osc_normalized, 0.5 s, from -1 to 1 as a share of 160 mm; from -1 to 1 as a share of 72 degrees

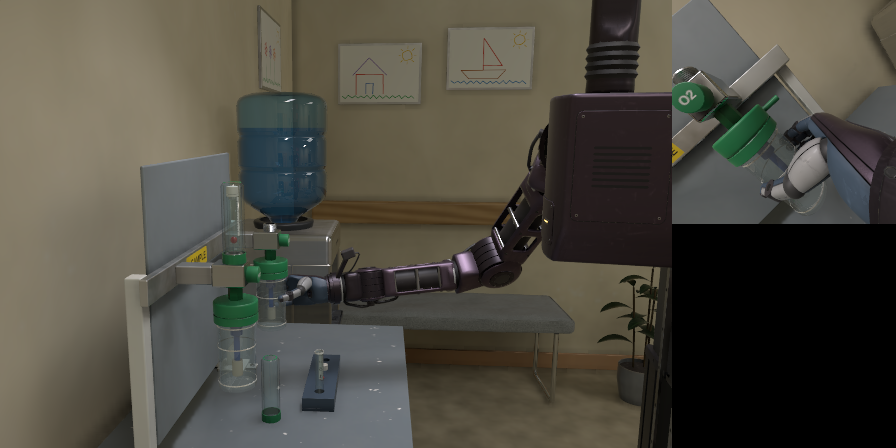R 603 -142 200, 49 87 -10, 87 -49 0, 51, tips 13 5 105, 18 68 105, 4 69 105, -11 69 102, -23 66 92. Base. Camera 201 869 519, 26 -95 -16, -97 -26 0

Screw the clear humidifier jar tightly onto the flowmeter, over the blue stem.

[0.013, 0.002, -0.006, 0.000, 0.002, 0.417, 0.11, 0.000, 0.004, -0.006, -0.003, -0.006, 0.000, 0.000, 0.000, 0.000, 0.000, 0.000, 0.000, 0.000, -0.006, 0.000, 0.000, 0.000, 0.000]
